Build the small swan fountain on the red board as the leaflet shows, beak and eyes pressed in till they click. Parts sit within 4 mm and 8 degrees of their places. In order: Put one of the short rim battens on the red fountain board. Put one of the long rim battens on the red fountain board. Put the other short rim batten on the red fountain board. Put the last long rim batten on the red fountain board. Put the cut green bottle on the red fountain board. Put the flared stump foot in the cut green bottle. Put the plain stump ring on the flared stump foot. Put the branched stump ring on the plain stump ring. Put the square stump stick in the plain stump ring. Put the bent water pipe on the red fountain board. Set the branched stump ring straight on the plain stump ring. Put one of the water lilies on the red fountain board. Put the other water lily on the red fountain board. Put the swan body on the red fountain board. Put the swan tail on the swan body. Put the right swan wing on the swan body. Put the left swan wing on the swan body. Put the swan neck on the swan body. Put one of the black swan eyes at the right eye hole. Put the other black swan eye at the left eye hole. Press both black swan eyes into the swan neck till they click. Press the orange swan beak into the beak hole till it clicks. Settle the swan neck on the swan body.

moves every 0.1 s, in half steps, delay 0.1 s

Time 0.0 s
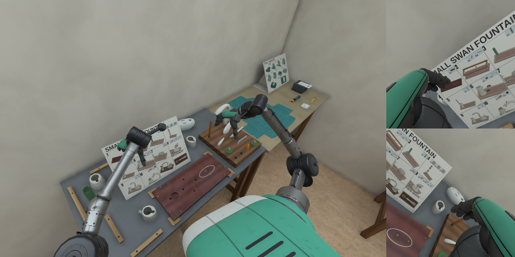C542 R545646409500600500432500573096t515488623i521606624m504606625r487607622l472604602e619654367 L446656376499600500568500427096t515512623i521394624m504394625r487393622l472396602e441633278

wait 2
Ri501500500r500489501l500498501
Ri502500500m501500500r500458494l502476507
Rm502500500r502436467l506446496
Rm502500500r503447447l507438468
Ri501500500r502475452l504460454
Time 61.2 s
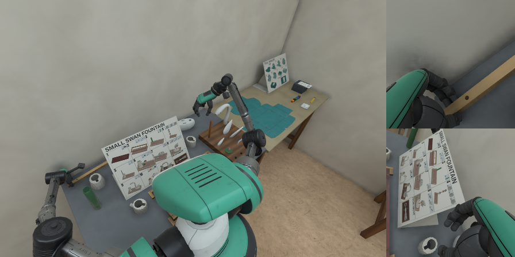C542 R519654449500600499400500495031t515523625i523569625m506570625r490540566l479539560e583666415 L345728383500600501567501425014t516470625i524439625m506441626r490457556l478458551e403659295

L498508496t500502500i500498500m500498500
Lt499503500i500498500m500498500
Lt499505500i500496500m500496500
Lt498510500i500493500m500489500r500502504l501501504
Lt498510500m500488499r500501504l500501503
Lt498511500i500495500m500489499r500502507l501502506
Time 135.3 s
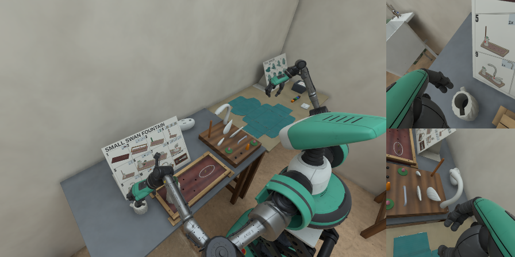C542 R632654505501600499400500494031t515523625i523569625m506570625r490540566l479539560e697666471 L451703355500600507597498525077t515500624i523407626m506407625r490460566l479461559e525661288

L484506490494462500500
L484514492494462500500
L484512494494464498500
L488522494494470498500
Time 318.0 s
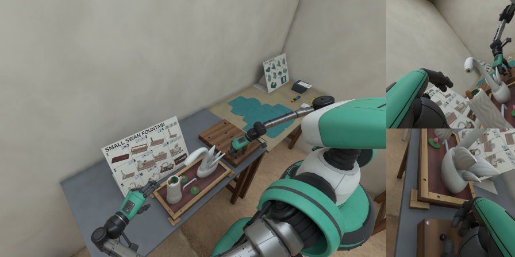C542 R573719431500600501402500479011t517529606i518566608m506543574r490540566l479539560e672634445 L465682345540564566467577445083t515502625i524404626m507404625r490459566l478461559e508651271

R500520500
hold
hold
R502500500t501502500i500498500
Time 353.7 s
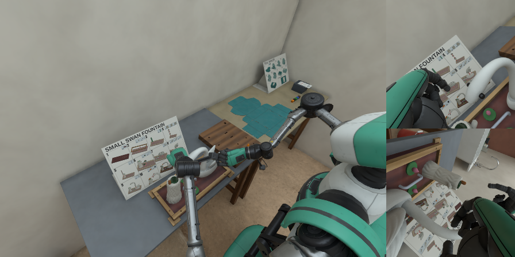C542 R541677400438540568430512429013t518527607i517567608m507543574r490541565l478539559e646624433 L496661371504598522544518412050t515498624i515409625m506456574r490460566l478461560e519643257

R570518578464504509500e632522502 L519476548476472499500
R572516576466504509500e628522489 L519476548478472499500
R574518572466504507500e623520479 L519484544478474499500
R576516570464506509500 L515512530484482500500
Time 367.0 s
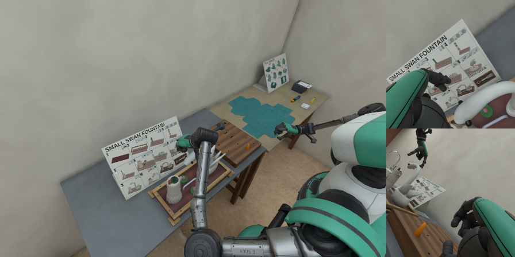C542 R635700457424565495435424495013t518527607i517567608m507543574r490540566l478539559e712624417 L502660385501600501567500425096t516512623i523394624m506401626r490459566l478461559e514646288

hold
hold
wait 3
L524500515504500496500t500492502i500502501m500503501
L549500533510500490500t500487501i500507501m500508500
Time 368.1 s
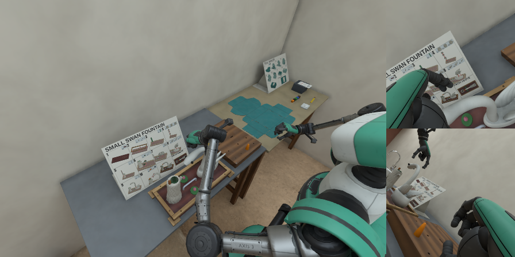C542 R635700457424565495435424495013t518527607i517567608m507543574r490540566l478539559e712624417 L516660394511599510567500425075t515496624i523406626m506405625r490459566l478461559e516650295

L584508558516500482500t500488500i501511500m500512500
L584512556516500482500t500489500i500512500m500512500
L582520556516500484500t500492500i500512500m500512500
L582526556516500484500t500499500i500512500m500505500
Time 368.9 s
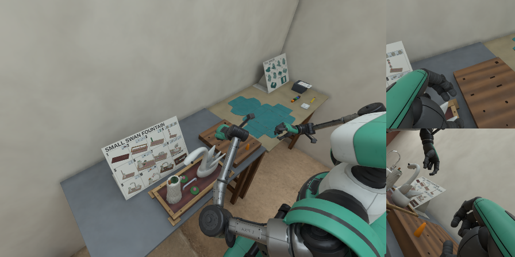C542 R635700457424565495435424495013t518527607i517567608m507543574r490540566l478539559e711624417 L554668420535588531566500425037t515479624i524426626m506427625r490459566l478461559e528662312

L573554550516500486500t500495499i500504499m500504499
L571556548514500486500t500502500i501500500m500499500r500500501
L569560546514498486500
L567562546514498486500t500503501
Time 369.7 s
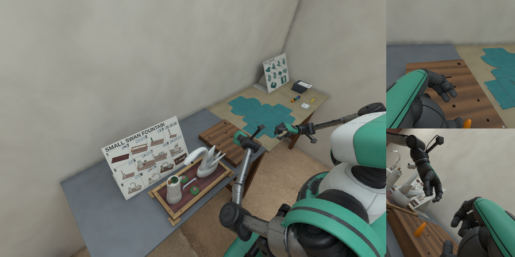C542 R635700457424565495435424495013t518527607i517567608m507543574r490540566l478539559e711624417 L586692442553571547566500425034t515478625i524429625m506428625r490460566l478461559e549677322

L539564525508498492500
L514558510
L500538502502500500500
hold
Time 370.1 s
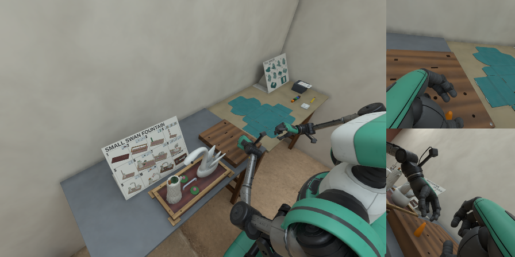C542 R636700457424565495435424495013t518527607i517567608m507543574r490540566l478539559e711624417 L595705448557564551567500426034t515478625i524429625m506428625r490460566l478461559e559681323

hold
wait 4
L498498500
hold
hold
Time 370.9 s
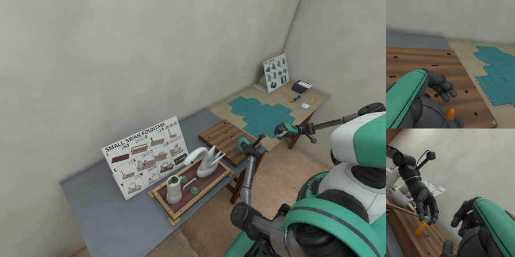C542 R635700457424565495435424495013t518527607i517567608m507543574r490540566l478539559e711624417 L594707448557564551567501425034t515478625i524429625m506428625r490460566l478461559e559682323

hold
L500518500
L500536500502498502500e500500500
L500542498e494496502
L498536498500500500500e498498502
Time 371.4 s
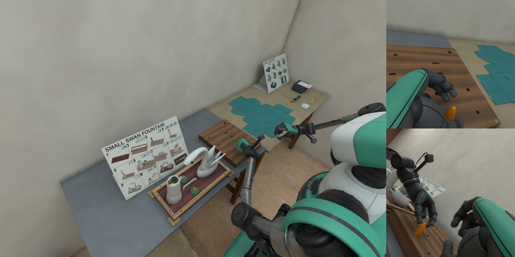C542 R636700457424565495435424495013t518527607i517567608m507543574r490540566l478539559e711624417 L594711449556564552567501426034t515478625i524429625m506428625r490460566l478461559e559682323

L498522500e502502500
Le502502500
hold
hold
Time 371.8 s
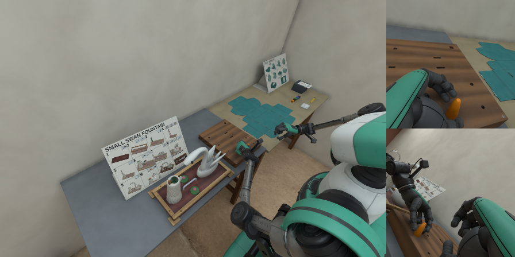C542 R635700457424565495435424495013t518527607i517567608m507543574r490540566l478539559e711624417 L594716449556564552567501426034t515478625i524429625m506428625r490460566l478461559e559682323

hold
Lt500496500i499502501m500502501
Lt500494500i499504501m500504501
Lt500494500m500505500
Lt500494500i500507500m500506500
Lt500495500i500507500m500506500
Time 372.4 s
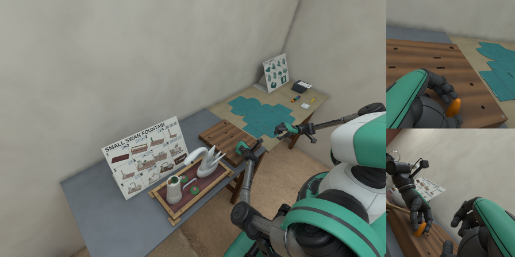C542 R635700457424565495435424495013t518527607i517567608m507543574r490540566l478539559e711624417 L594716449556564552567501426025t515472625i523432626m506433626r490460566l478461559e559682323

Lt500495500i500507500m500505500
Lt500495500i500507500m500506500
Lt500495500i500507500m500506500
Lt500498499i500503499m500501499
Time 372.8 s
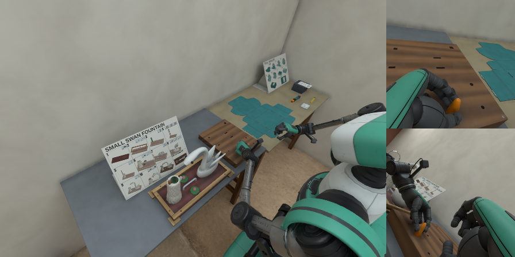C542 R635700457424565495435424495013t518527607i517567608m507543574r490540566l478539559e711624417 L594716449556564552567501426014t515468625i524440626m506438626r490460566l478461559e559682323

Lt500493497i499504498m500502498r500500499
Lt501487495i499505497m500504497r500500497l501500497
Lt501484495i499506497m500506497
Lt501486496r500500497
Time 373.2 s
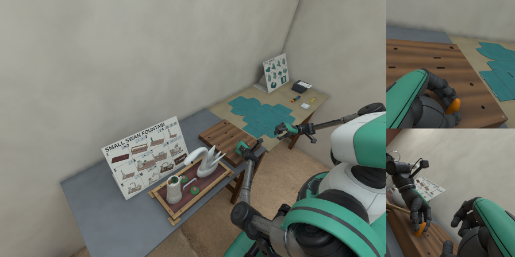C542 R636700457424565495435424495013t518527607i517567608m507543574r490540566l478539559e711624417 L594716449556564552567501426012t515467624i524441626m506439625r490460565l479461558e559682323

L500498500i499507498r500500497l501499498
L500492500l501499498
L500472498r500500497l500500498
L498456492498498496500r500500497l500500498
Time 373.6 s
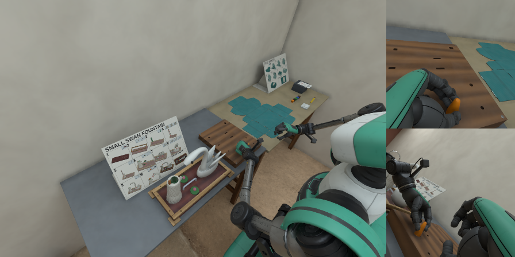C542 R635700457424565495435424495013t518527607i517567608m507543574r490540566l478539559e711624417 L594715449556564552567501426012t515467624i524441626m506439625r490460562l479460555e559682323

L489460472492492488500
L481474452487486480500r500499497l500499498e475510465
L476484443485484474500
L474488441483482472500
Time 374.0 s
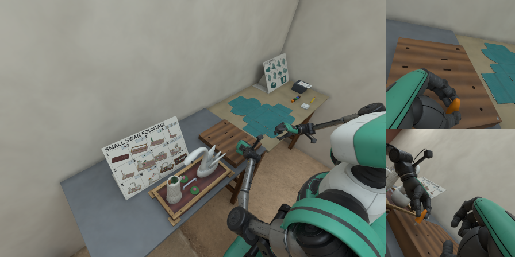C542 R636700457424565495435424495013t518527607i517567608m507543574r490540566l478539559e711624417 L592707441559561552572489431012t515467624i524441626m506439625r490459558l479459553e555682319

L476490439481482472500t502487496r500499498l500499498
L476490439481482472500
L476488441481482472500
L476488441481482472500r499498499e485506458
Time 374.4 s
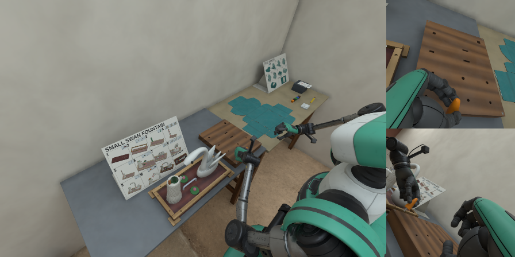C542 R636700457424565495435424495013t518527607i517567608m507543574r490540566l478539559e711624417 L586704428564556553576466445012t516467624i524441626m506439625r490458556l478458551e552686309

L476490439481482472500
L476490439481482472500
L476490439481482472500
L476490439481482472500
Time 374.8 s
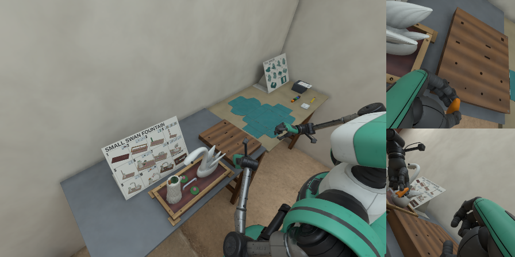C542 R635700457424565495435424495013t518527607i517567608m507543574r490540566l478539559e711624417 L581702415567550555573444461012t516467624i524441626m506439625r490457556l478458551e550688299

L476490439481482472500
L476490439481482472500e489498456
L474488441483482472500
L472488443483482472500
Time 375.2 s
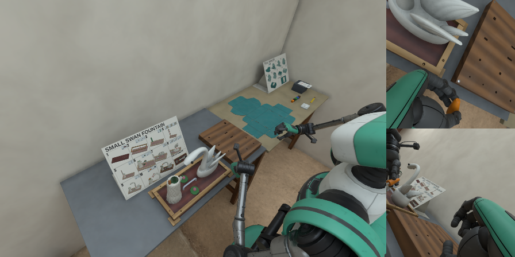C542 R636700457424565495435424495013t518527607i517567608m507543574r490540566l478539559e711624417 L576699402569543559564426480012t516467624i524441626m506439625r490457556l478458551e549688289

L469490445481482472500
L465490449481482472500
L463490455481482472500
L459490459481482472500
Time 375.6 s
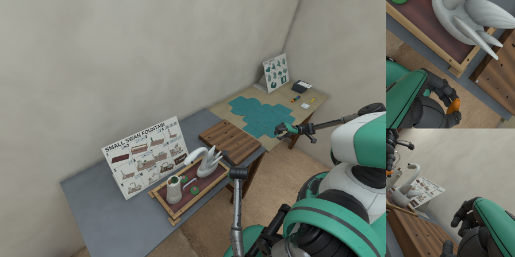C542 R636700457424565495435424495013t518527607i517567608m507543574r490540566l478539559e712624417 L569697390568537563549413499012t516467624i524441626m506439625r490457556l478458551e548688281

L453488463481482472500
L449488465481482472500
L447488469483482472500
L443490474483482472500
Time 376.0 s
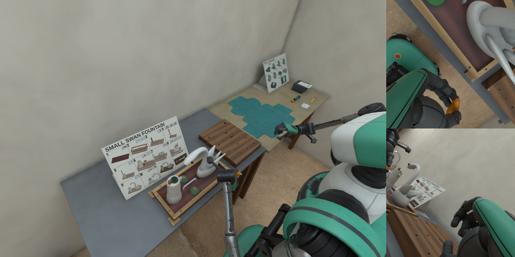C542 R635700457424565495435424495013t518527607i517567608m507543574r490540566l478539559e712624417 L559694382566532567529406517012t516467624i524441626m506439625r490457556l478458551e546687276

L439490480481482472500
L436488484481482474500
L432488486483482474500
L430488488483482472500e472484515
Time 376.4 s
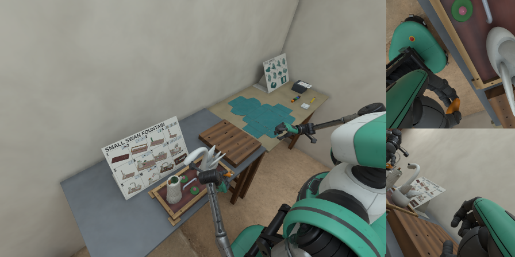C542 R635700457424565495435424495013t518527607i517567608m507543574r490540566l478539559e712624417 L545691378563529572506405532012t516467624i524441626m506439625r490457556l478458551e543685277

L430488490481482472500e460470509
L430488492481482474500e450458501
L428486492483482474500e452456501
L428488490483482474500e458460505
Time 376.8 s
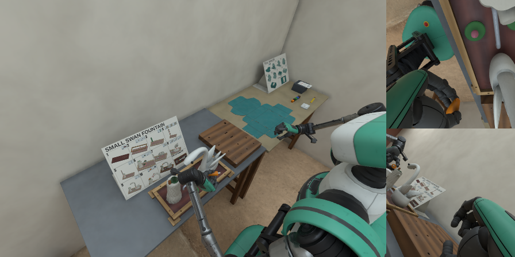C542 R635700457424565495435424495013t518527607i517567608m507543574r490540566l478539559e711624417 L529689376558527577482412544012t516467624i524441626m506439625r490457556l478458551e535679278

L428488490483482474500e460456505
L428488490483480474500e458452505
L430486490481480474500e460450509
L430486490481482474500e464450517
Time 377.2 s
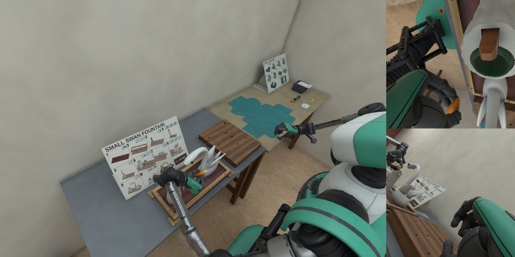C542 R635700457424565495435424495013t518527607i517567608m507543574r490540566l478539559e711624417 L513686374552526581459424550012t516467624i524441626m506439625r490457556l478458551e526669279

L430486490483482474500e469450523
L428488490483480474500e471452529
L428488492483480474500m500505499e473450537
L434488494483482474500e479456547
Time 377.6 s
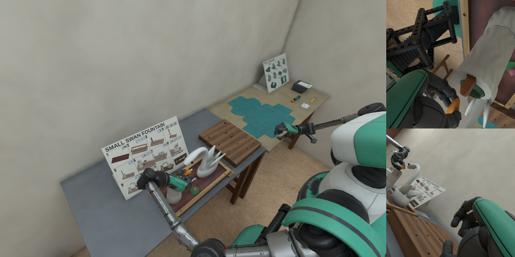C542 R635700457424565495435424495013t518527607i517567608m507543574r490540566l478539559e712624417 L497683372546527585438442552012t516467624i524441626m506439625r490457556l478458551e519658284

L458482501485486480500e489468540
L484480510490490488500e493480526
L498488510
L502496504500498498500
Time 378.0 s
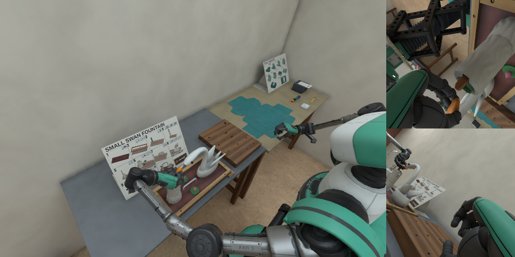C542 R635700457424565495435424495013t518527607i517567608m507543574r490540566l478539559e711624417 L489679373542529586426455551012t516467624i524441626m507439626r490457556l478458551e516651292

hold
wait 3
Ll501501502
hold
hold
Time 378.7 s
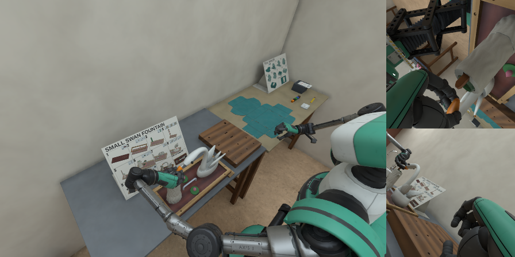C542 R635700457424565495435424495013t518527607i517567608m507543574r490540566l478539559e711624417 L490679373541529586426456550012t516467624i524441626m507439626r489457556l478459551e516651293

Ll501501501
hold
Ll501501501
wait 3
Rt500499501i500501502m500500501
Rt500494509i499509511m499501512
Rt500480517i501523517m498514535
Rt499469516i503531514m499537547
Rt498468508i506528505m500558538
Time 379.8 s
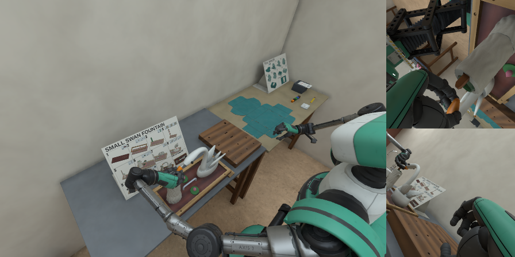C542 R635700457424565495435424495025t518520616i516577620m506544588r490540566l478539559e711624417 L490679373541529586426456550012t516467624i524441626m507439626r489457556l479460553e516651293

Ri506513500m501545518
Rt498490498i504506498m501528502
Rt499497499m501512499
hold
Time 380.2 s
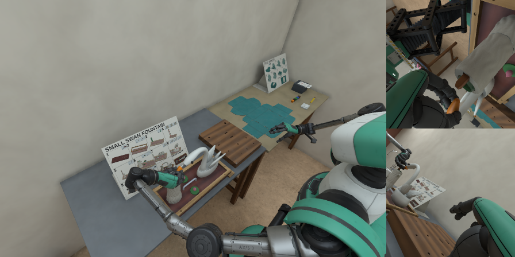C542 R635700457424565495435424495096t516489623i523603625m506599626r490540566l478539559e711624417 L490679373541529586426456550012t516467624i524441626m507439626r489457556l479460553e516651293

hold
R472488495498504494500t500505501i500497500m500491500
R442476490496510490500t500510501i500491500m500488500
R420468484494516486500t500515501m500488500
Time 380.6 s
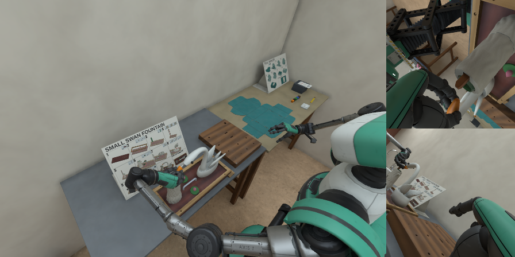C542 R633699457425566496434425497096t515489623i523600626m506604625r490540566l478539559e711622418 L490679374541529586426456550012t516467624i524441626m507439626r489457556l479460553e516651293

R405466481494518484500t500513500m500488500
R401462481494518482500t500512500i501494499m500488500
R401462481494518482500t500513500i500490499m500488500
R401462479494518482500t500514500i500490500m500488500
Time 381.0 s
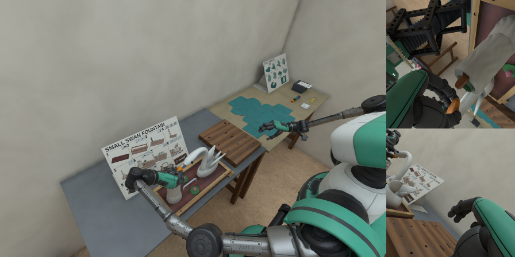C542 R614692453433574501426433509069t515505624i523591626m506588625r490540566l478539559e709614418 L489679373541529586426456550012t516467624i524441626m507439626r489457556l479460553e516651293

R405464479494516484500i500489500m500495500
R434472486496512488500t500503500i500495500m500495500
R464484493498508494500t500502500i500495500m500497500
R478490495500504498500t500499500i500499500m500499500
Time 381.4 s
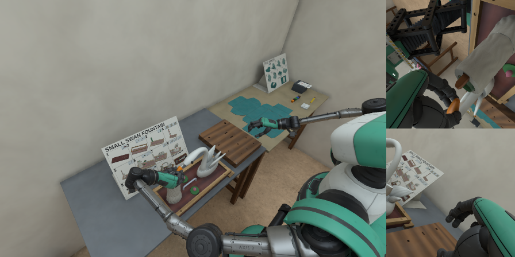C542 R596686449442582504421443520045t515518624i524578626m506578625r490540566l478539559e710619418 L490679373541529586426456550012t516467624i524441626m507439626r489457556l479460553e516651293

R480492495500502498500t500505500i500497500m500498500r500500498l501500499
R482490498500504498500t500499500i500499500m500499500r500501500l501500500
R486490506500510498500t500504500i500497500m500497500r500500499
R484490502500508498500t500499500m500499500r500500501l500500501
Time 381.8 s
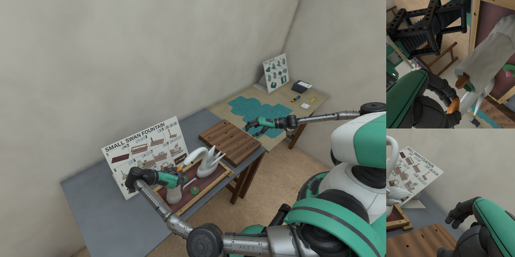C542 R591684448444583506420445523041t515520624i524576625m506575625r490540565l479539559e711624418 L490679373541529586426456550012t516467624i524441626m507439626r489457556l479460553e516651293

R478492489498502496500
R476494485498498496500t500499500m500501500 Le500498502
R472494491498502494500e490536504
R445474481498506492500e472570507
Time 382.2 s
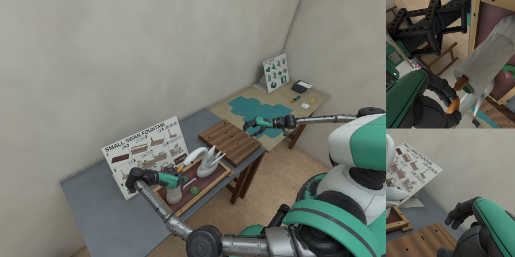C542 R588683447447585506419448527040t515519624i523574625m506574625r490540566l479539560e711631418 L490680373542529586426456551012t516467624i524441626m507439626r489457556l479460553e516652292

R423476472494514486500e442622512
R411460468494520484500e408628514
R407458462496520482500e380606517
R409456456496520482500e362576518
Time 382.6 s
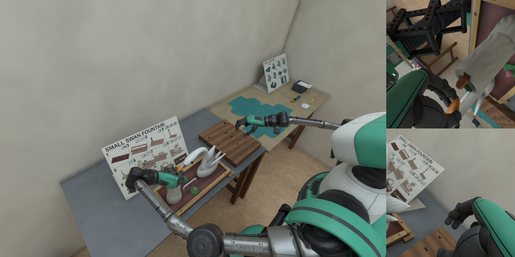C542 R573677442456589507418456536040t515519624i524574625m506575625r490540566l479539560e698652420 L490679373541529586426456550012t516467624i524441626m507439626r489457556l479460553e516651293

R413458450494520482500e352548516
R417462446494520482500
R416460444496518482500
R418460440496518482500
